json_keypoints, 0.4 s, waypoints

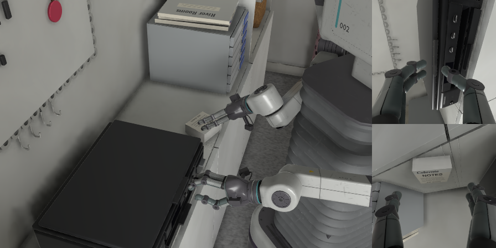R 339 -303 106, 29 -70 -65, 93 37 2, 126, tips 0 -75 146, 12 74 147, -12 74 147. L 577 3 146, 65 -68 -34, -21 26 -94, 29, tips 0 24 145, 12 -23 147, -12 -23 147. Camera 946 669 1003, -35 -69 -63, -89 45 0
{"right": {"points": [303.7, -218.8, 184.3, 271.0, -329.7, 104.6, 406.7, -275.8, 107.7], "thumb": [0.0, -75.0, 145.6], "index": [11.5, 73.7, 146.7], "middle": [-11.5, 73.7, 146.7]}, "left": {"points": [499.1, 84.8, 186.4, 572.2, 9.7, 123.0, 582.7, -3.0, 169.3], "thumb": [0.0, 23.8, 145.1], "index": [11.5, -22.6, 146.7], "middle": [-11.5, -22.6, 146.7]}}

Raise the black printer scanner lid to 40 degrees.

{"right": {"points": [304.2, -214.3, 181.5, 268.4, -324.1, 101.5, 404.6, -271.2, 101.4], "thumb": [0.0, -74.9, 145.6], "index": [11.5, 73.6, 146.8], "middle": [-11.5, 73.6, 146.8]}, "left": {"points": [498.2, 82.0, 182.8, 571.5, 7.8, 118.6, 583.6, -3.9, 164.5], "thumb": [0.0, 23.7, 145.0], "index": [11.5, -22.3, 146.2], "middle": [-11.5, -22.3, 146.2]}}
